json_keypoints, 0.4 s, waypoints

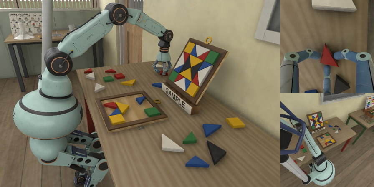R 595 62 829, 1 0 -100, 67 -74 0, 38, tips 0 -27 132, 23 14 132, -23 13 132. Base. Camera -36 -1009 1323, 36 81 -47, 92 -39 2
{"arm": {"points": [594.3, 61.9, 948.9, 575.5, 83.6, 828.8, 614.4, 40.6, 829.0], "thumb": [0.0, -27.1, 132.1], "index": [23.2, 13.7, 132.3], "middle": [-23.3, 13.2, 132.5]}, "base": [0.0, 0.0, 0.000]}

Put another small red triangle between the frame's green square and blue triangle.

{"arm": {"points": [593.9, 61.9, 944.8, 577.5, 81.3, 824.7, 612.1, 43.0, 824.9], "thumb": [0.0, -22.1, 132.1], "index": [19.2, 10.7, 132.3], "middle": [-19.3, 11.2, 132.5]}, "base": [-0.1, 0.0, 0.000]}
